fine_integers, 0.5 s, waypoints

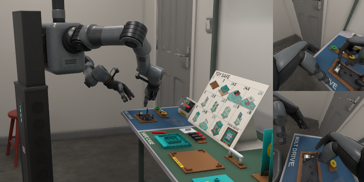R 445 -208 75, -18 18 -97, 70 71 0, 7, tips 17 30 123, 25 63 125, 6 44 75, -13 40 67. L 387 -111 90, 32 -48 -81, -77 -63 7, 96, tips 17 13 122, 29 -106 123, 6 -107 125, -18 -107 121. Base. Camera -515 -1567 508, 54 82 -21, 83 -55 0
44474,-20825,7522,-11006,-26787,-1421,736,1677,2973,12327,2498,6334,12500,560,4385,7512,-1310,4017,6682,38701,-11100,9021,24737,-11353,7450,9600,1687,1265,12195,2906,-10599,12349,560,-10690,12459,-1799,-10703,12099,0,0,0

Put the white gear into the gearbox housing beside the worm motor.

51129,-23815,6442,-17069,-21572,-3532,777,1655,2940,12413,2508,6359,12510,560,4386,7524,-1311,4017,6693,38697,-11089,9011,24736,-11351,7450,9600,1684,1262,12196,2905,-10594,12350,560,-10686,12460,-1800,-10704,12098,0,0,-6
